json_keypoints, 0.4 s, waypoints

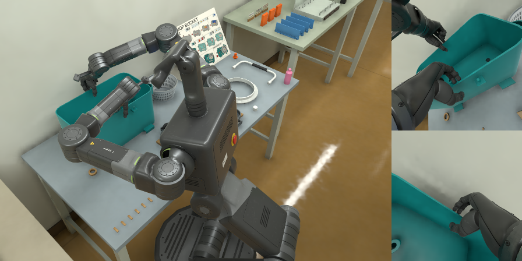R 654 -223 889, 0 0 -100, 93 -36 -1, 30, tips 14 24 124, 24 70 126, 6 69 125, -10 40 66, -21 39 60. L 453 -148 889, 0 1 -100, -94 35 0, 30, tips 15 -24 124, 24 -70 125, 6 -69 125, -10 -40 66, -21 -39 59. Base. Camera -224 737 1848, 25 -66 -71, -94 -35 0
{"right": {"points": [655.0, -223.2, 1009.3, 631.2, -214.0, 889.5, 677.8, -231.9, 889.2], "thumb": [14.5, 24.4, 124.0], "index": [23.5, 69.5, 125.5], "middle": [6.1, 69.2, 125.3], "ring": [-9.6, 40.3, 65.9], "little": [-21.3, 38.8, 59.8]}, "left": {"points": [452.7, -148.4, 1008.9, 429.5, -138.8, 888.9, 476.5, -156.3, 888.9], "thumb": [15.0, -24.3, 124.5], "index": [23.5, -69.6, 125.2], "middle": [6.3, -69.3, 124.8], "ring": [-9.6, -40.3, 65.8], "little": [-21.3, -38.7, 59.2]}, "base": [0.0, 0.0, 0.000]}

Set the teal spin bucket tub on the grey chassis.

{"right": {"points": [654.9, -223.2, 1008.4, 635.2, -215.6, 888.5, 673.6, -230.4, 888.3], "thumb": [15.5, 28.4, 124.0], "index": [23.5, 63.5, 125.5], "middle": [6.1, 64.1, 125.3], "little": [-21.0, 39.2, 59.5]}, "left": {"points": [453.3, -147.7, 1007.5, 434.0, -139.3, 887.5, 473.1, -154.3, 887.5], "thumb": [15.0, -29.3, 124.5], "index": [23.5, -65.6, 125.2], "middle": [6.3, -65.3, 124.8], "ring": [-9.7, -40.4, 65.9], "little": [-21.1, -38.6, 59.0]}, "base": [-0.2, -0.1, 0.000]}
